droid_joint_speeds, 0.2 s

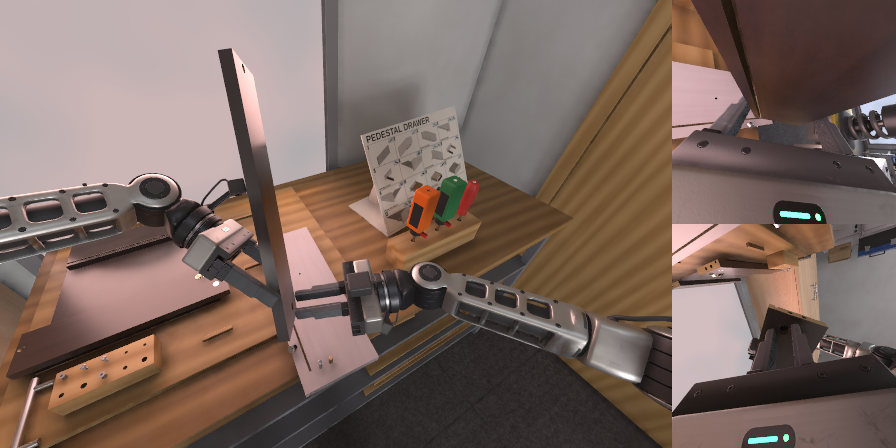R joints 35 43 -66 105 138 -34 85, 360 23 163, 0 99 -10, -100 -1 -4, 21. L joints 83 48 -97 100 142 -61 -49, 373 61 210, -36 -76 -54, -87 5 50, 87. Torso joints 482. Base. Camera 124 -8 542, 75 -8 -66, -10 -99 0

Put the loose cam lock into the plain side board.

[0.00, 0.00, 0.00, 0.00, 0.00, 0.00, 0.00, 0.75, 0.00, 0.00, 0.00, 0.00, 0.00, 0.00, 0.00, 0.40, 0.000, 0.000, 0.000, 0.00]
